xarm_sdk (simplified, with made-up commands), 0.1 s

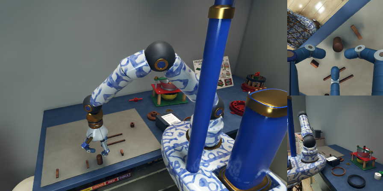R 210 455 84, 0 0 -100, 94 35 0, 40, tips 0 -28 132, 24 14 133, -24 14 132. Base. Camera -415 500 686, 82 -34 -47, -39 -92 0
arm.set_servo_cartesian([210.5, 455.1, 84.0, 179.9, 0.2, 110.4])
arm.set_gripper_position(236)
arm.move_thumb(0.0, -28.2, 132.4)
arm.move_index(23.9, 14.0, 132.7)
arm.move_middle(-23.8, 13.7, 132.5)
base.move(0.0, 0.0, 0.0)

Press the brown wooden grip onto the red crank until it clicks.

arm.set_servo_cartesian([206.0, 461.1, 78.7, 179.8, -0.3, 110.5])
arm.set_gripper_position(239)
arm.move_index(23.9, 14.1, 132.8)
arm.move_middle(-24.0, 13.8, 132.6)
